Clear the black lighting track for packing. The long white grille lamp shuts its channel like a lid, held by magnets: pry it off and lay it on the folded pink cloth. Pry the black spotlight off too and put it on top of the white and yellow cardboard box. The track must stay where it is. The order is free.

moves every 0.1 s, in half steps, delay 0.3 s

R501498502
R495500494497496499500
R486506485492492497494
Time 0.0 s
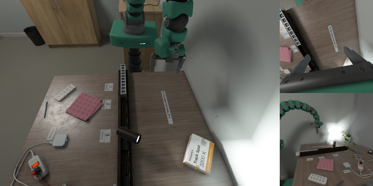C552 R526604363500600501600500497110e512512416

R470514472487486496500
R461520464481478494496
R455524456478474491500
R454524454476474492496
R453524452476474492500
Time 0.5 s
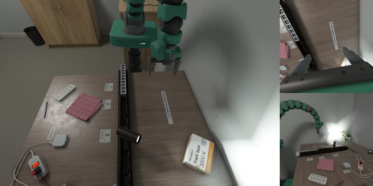C552 R522606358503600494600497505100e509512415

R453524452473472491496
R451524453473472491500
R452522455475472490496
R453522452475472490500
R454522449473472491495
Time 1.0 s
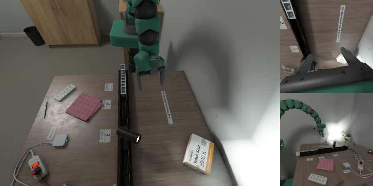C552 R510614346515596475595493531092e493517413

R456524453474472493500
R454526454476474492496
R455526456475474490500
R454526454473474491496
R453526456476472492500e473574482
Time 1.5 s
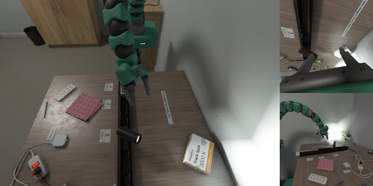C552 R497621333531587461583496556079e473529410

R453528456476472492496e477572467
R455524456476474492500e477568467
R459520458476476492500e475570463
R459520460476476492496e468572460
R458518461476476492500e460574457
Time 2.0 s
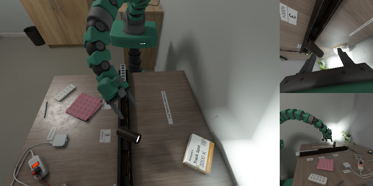C552 R485629321548574453566504575071e463549405

R465514466478478493500e460570462
R475510477486484494500
R486506487491492496500
hold
R498498501
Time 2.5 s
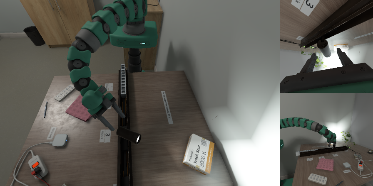C552 R474635310563561452550516585067e454568395

hold
hold
R501498502500498500500
hold
R510506493499500498500
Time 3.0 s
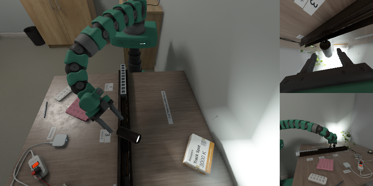C552 R473635309565559451548518586067e452573393

R523514484498502496500
R531522477
R532524475
R533526477497500499500
R528524479
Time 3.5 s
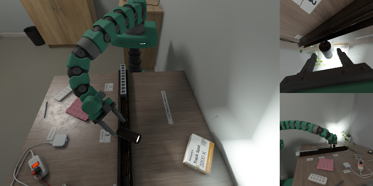C552 R476638307566558451548517586067e453576392

R523514484
R520512487
R511504495
R502496499500502500460
R499490503500502500460
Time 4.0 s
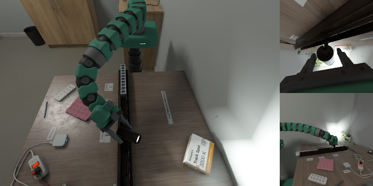C552 R484644301566557451548518586067e458584387

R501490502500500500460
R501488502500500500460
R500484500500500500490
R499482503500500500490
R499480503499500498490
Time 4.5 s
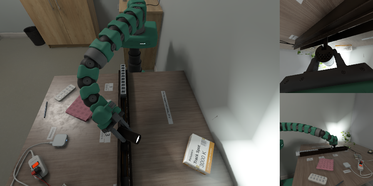C552 R485644300565557450549518585043e459584387

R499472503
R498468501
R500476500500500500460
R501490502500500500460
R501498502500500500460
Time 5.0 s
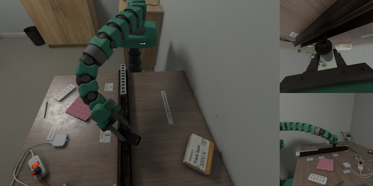C552 R484639300566557450549518585044e459581387

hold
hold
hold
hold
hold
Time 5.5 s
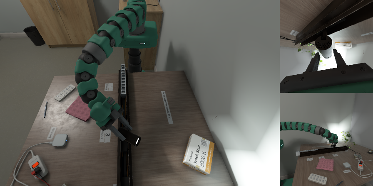C552 R485637300566557450549518585045e459579387

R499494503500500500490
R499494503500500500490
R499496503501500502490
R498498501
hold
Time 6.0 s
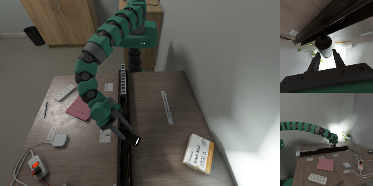C552 R485637300566556450549518585039e459578387

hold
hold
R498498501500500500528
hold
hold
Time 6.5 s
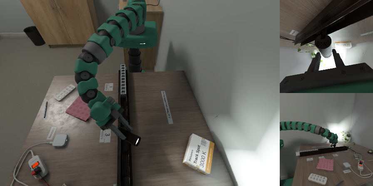C552 R485637300566557451549518585039e459578387

hold
R500504500500502500500
R497522499502506504500
R495532498503508505500
R495530498503510505500
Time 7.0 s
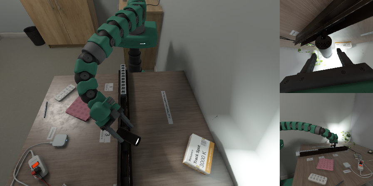C552 R484637300566557451549517585067e459578387

R494520496500508504500
hold
R501496502500502500460
R501488502500500500460
R501488502500500500460
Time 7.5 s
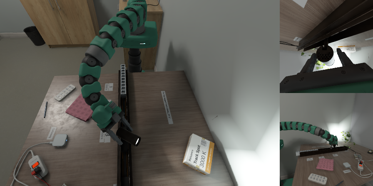C552 R483645299560560447554518582067e461580387

R499490503500500500460
R499484503500500500490
R499482503500500500490
R501478502500500500490
R499470503
